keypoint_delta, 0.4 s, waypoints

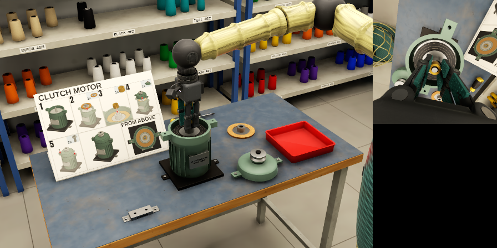R -12 683 1153, 0 100 0, -47 0 88, 22. Base. Camera 882, -2 52 86, 100 3 0

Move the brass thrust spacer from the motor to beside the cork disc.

R503477502491499519510499481 B500500500
